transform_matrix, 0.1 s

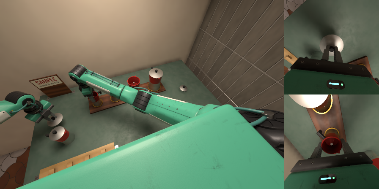R 623 135 107, -1 0 -100, -99 13 1, 62. L 556 388 95, 0 -1 -100, 76 -65 1, 16. Base. Camera 121 -23 718, 53 -21 -82, -36 -93 0
right matrix: -0.129 -0.992 -0.007 0.623 -0.992 0.129 0.004 0.135 -0.003 0.007 -1.000 0.107; gripper: 0.062
left matrix: 0.652 0.758 0.004 0.556 0.758 -0.652 -0.008 0.388 -0.003 0.008 -1.000 0.095; gripper: 0.016
base: 0.000 0.000 0.000

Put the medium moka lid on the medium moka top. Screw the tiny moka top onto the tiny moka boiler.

right matrix: -0.172 -0.985 -0.008 0.625 -0.985 0.172 0.003 0.133 -0.001 0.008 -1.000 0.107; gripper: 0.076
left matrix: 0.652 0.758 0.003 0.557 0.758 -0.652 -0.008 0.388 -0.004 0.007 -1.000 0.095; gripper: 0.007
